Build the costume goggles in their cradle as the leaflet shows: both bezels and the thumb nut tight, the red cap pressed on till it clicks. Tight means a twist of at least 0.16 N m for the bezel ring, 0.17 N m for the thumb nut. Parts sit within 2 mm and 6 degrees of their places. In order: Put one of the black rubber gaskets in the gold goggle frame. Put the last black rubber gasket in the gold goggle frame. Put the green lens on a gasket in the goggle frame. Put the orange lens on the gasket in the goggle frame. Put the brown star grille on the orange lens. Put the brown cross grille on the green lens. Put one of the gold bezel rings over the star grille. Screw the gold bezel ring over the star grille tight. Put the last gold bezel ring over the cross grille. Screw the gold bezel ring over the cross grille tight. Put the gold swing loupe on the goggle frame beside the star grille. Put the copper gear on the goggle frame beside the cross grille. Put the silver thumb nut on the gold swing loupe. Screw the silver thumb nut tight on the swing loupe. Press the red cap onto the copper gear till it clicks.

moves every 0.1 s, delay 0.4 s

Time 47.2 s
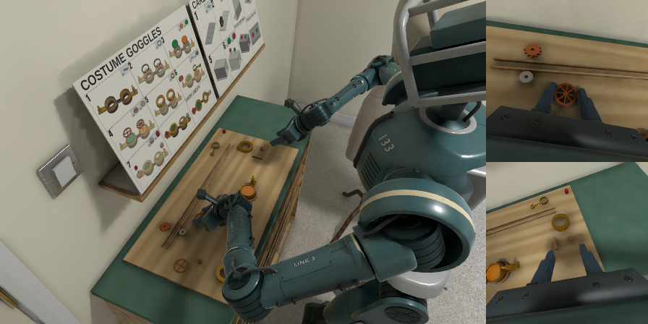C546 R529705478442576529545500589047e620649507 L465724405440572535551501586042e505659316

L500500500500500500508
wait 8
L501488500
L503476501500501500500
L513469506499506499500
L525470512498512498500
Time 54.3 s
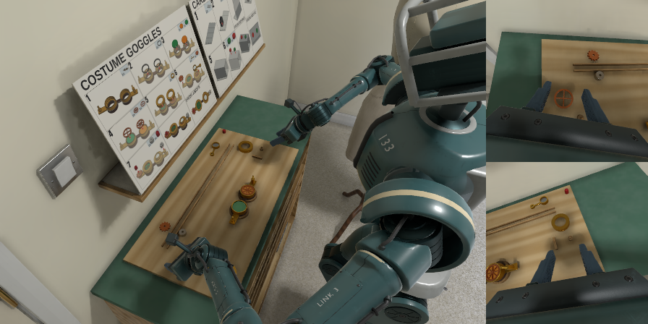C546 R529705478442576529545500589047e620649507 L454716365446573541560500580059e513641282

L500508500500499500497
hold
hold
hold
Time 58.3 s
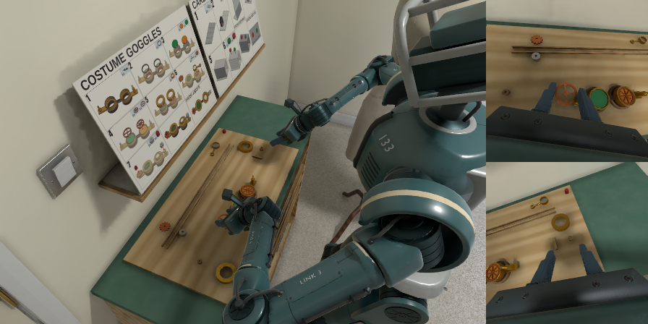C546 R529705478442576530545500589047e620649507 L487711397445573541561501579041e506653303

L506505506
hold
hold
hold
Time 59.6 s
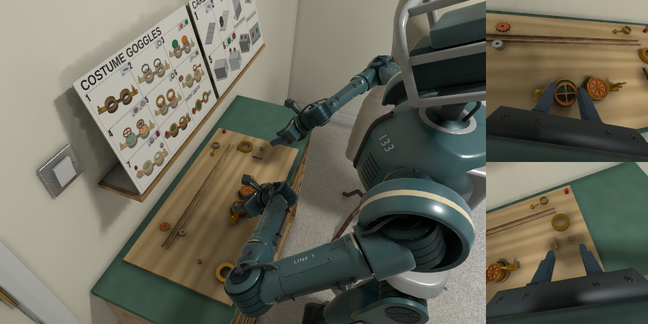C546 R529705478442576529545500589047e620649507 L498715413445573542561501579041e506661319

hold
L500500500500500500514
L500500500500500500506
hold
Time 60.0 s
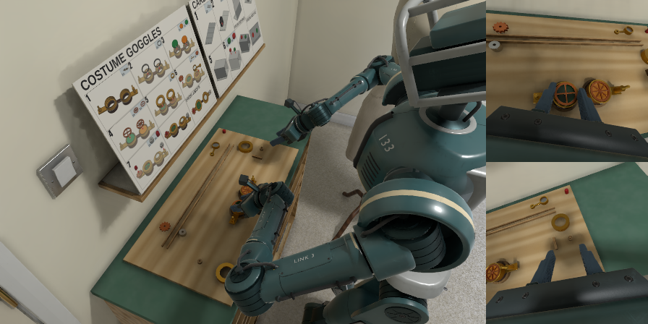C546 R529705478442576530545500589047e620649507 L496717414445573542561501579041e506661320

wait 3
R492503504500501501528 L499491495499500500528
R482507508501502501500 L498482488499499500500
R471511512501502501500 L495483473500498499500
R464513515501502501500 L492490458500497499500
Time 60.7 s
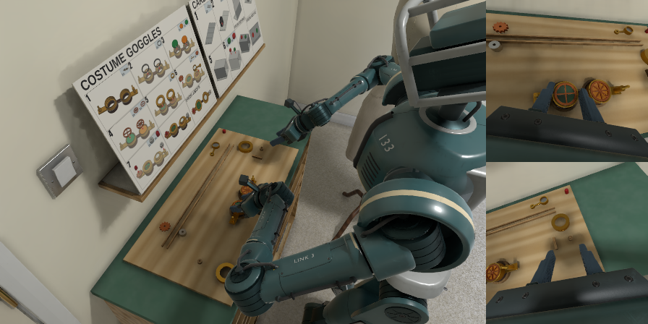C546 R529705478442576529545500589047e620649507 L496717414445573542561501579047e506661320

R462514516501502502500 L491496450499496499500
R462513515501503502500 L491499448499496499500
R468512514 L491501448499496499500
R473509511501502501500 L490501448499496499500
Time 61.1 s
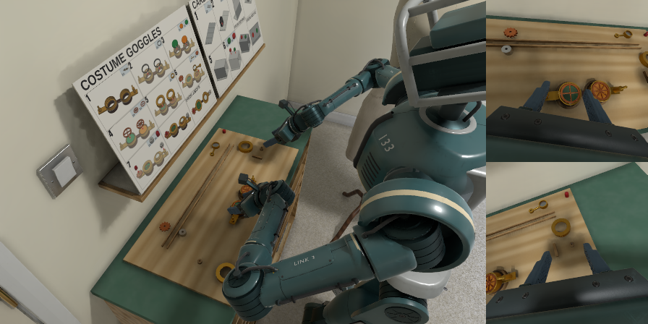C546 R523707481441575531547500588067e616652506 L495712408445573541560501580069e505658315

R481507508 L491501448499496499500
R488504505500501501500 L492503450500496499500
R494502503 L493507456500496499500
L493510464499497499500
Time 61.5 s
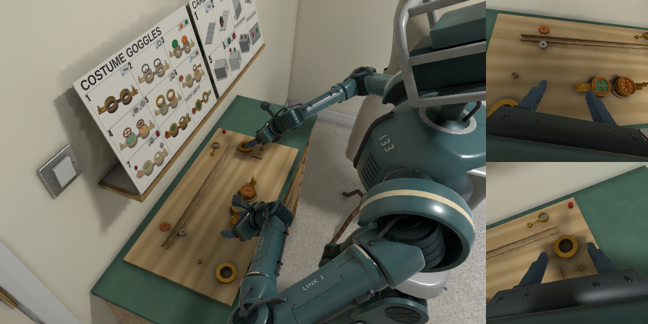C546 R507713487441573534550500587075e605658502 L492711387444574537556501583075e509652294

R500500500 L495510476
L497509484499499500500
L499505493500499500500
hold
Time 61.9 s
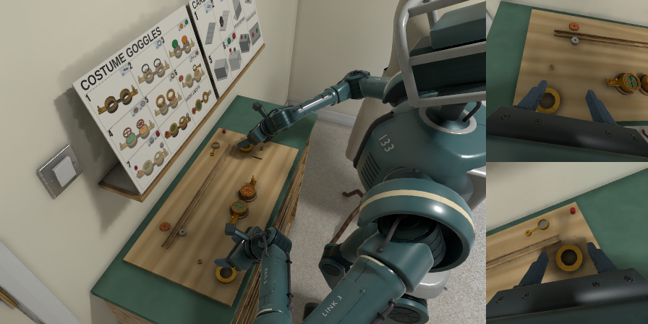C546 R501715490441573535552500586075e601660500 L488712366443575533551500586075e519645277

L500500500
hold
R500501500500500500497
R500507500500500500508
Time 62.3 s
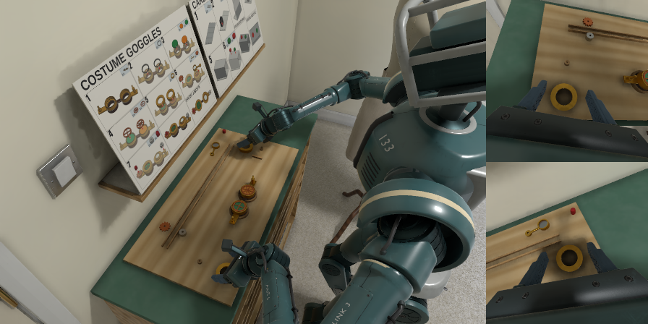C546 R501715490441572535552500586075e601660500 L487715358443576532550501587075e522643272

R499514500
R499517500500500500497
R500515500
R500511500500499500497
R500507500
R500504500500500500497
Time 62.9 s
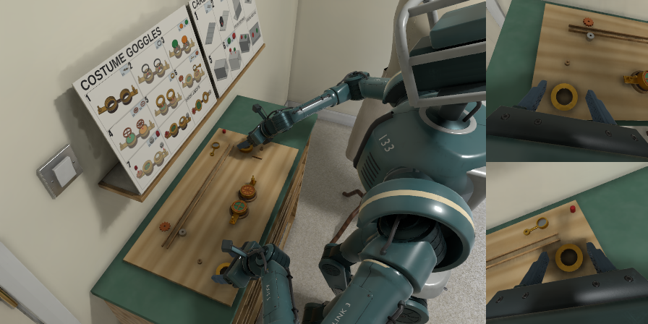C546 R501718490441573535552500586073e601661500 L487715358443576532549501587075e522643272

hold
hold
hold
hold
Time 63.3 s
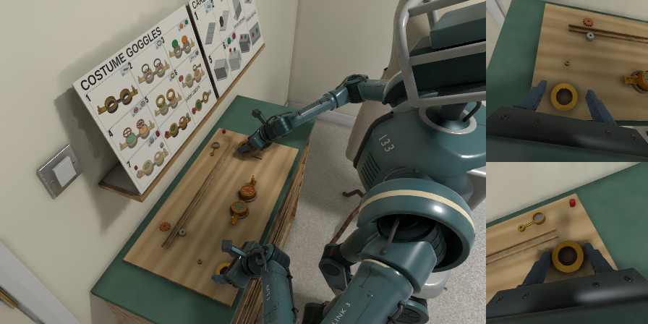C546 R501723490441573535551500586067e600663499 L487715358443576532549501587075e522643272

hold
R500499500500500500497
hold
R500500500500500500497
hold
R500500501500500500497
hold
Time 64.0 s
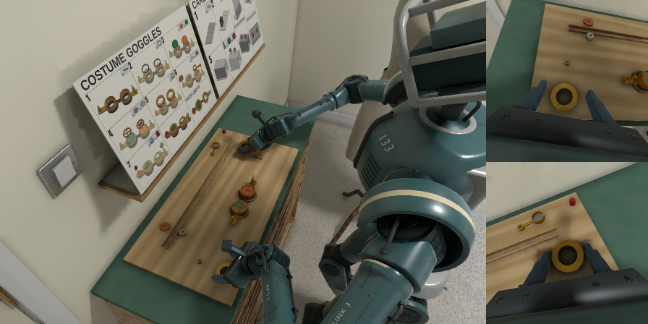C546 R501723490441573535551500586061e600663499 L487715358443576532549501587075e522643272

R500500500500500500497
hold
hold
hold
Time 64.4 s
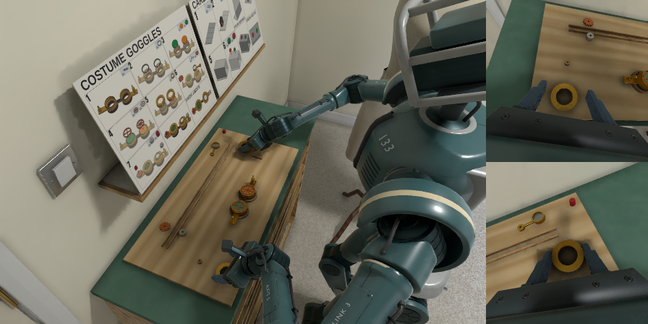C546 R501723490441573535551500586058e600663499 L487715358443576532549501587075e522643272

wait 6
R500487500
R500473497
R501463486500502500500
R503464471500504500500
R505475457500506500500
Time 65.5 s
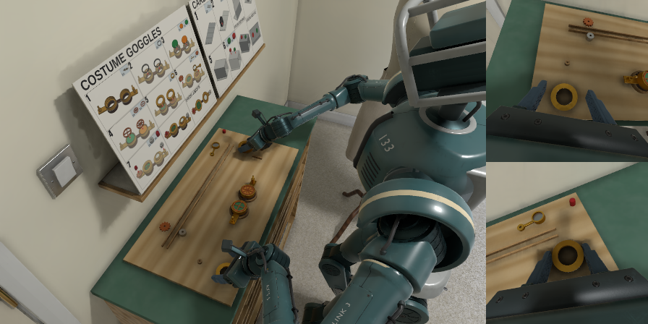C546 R501723490441573535551500586057e600663499 L487715358443576532549501587075e522643272

R506489448500507499500
R506499444500507499500
R506500442500508500500
R507500443500508500500
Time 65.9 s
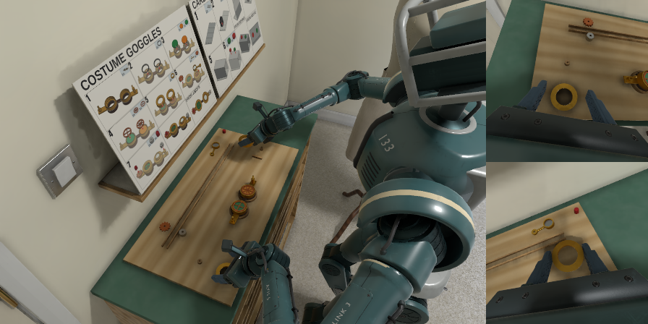C546 R502710484442573536553500585057e599660500 L487715358443576532549501587075e522643272

R507500442500507500500
R507501443500507500500
R506503444500508500500
R506508450501507500500
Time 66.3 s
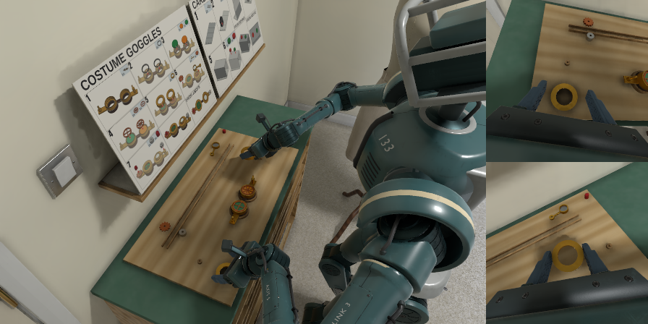C546 R505707461446573542562500579057e588668491 L487715358443576532549501587075e522643272

R505513459501505500500
R504514471500503500500
R502512484500502500500
R501507493
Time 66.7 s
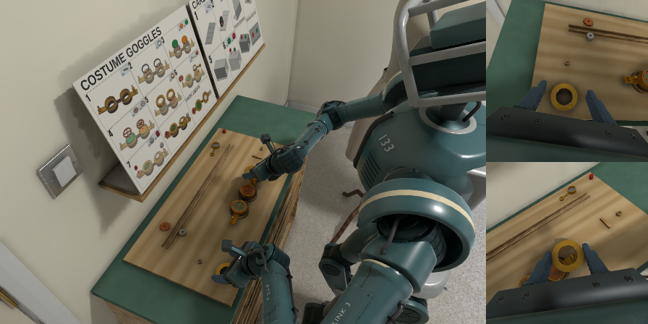C546 R508708438451573548570500571057e576676474 L487715358443576532549501587075e522643272

hold
R500500500
hold
hold
